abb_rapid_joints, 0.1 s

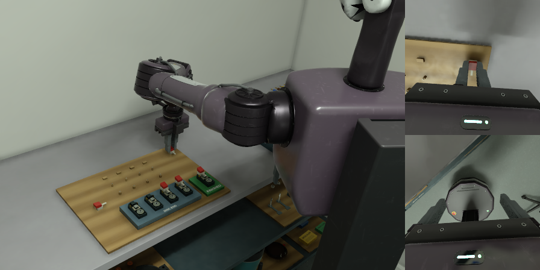R joints -4 2 -29 115 -1 -110 30, 370 -58 41, 0 0 -100, 0 -100 0, 110. L joints 83 39 -105 62 -71 4 -34, 576 319 34, 0 0 -100, 53 -85 0, 15. Torso joints 746. Base. Camera -682 472 888, 83 -17 -53, -15 -99 8
T_ROB_R: MoveAbsJ [-4.3,2.2,-28.9,115.1,-0.6,-110.1,29.6], vmax, fine, tool0;
T_ROB_R: g_MoveTo 110.0;
T_ROB_L: MoveAbsJ [83.4,38.8,-105.0,61.6,-70.6,4.1,-34.0], vmax, fine, tool0;
T_ROB_L: g_MoveTo 14.9;
Set_torso [745.6];
Set_base [0.0,0.0,0.0];

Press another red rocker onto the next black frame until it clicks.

T_ROB_R: MoveAbsJ [-4.3,2.3,-29.1,115.2,-0.6,-110.1,29.7], vmax, fine, tool0;
T_ROB_L: MoveAbsJ [84.7,42.7,-104.1,67.5,-72.1,2.9,-32.5], vmax, fine, tool0;
T_ROB_L: g_MoveTo 8.9;
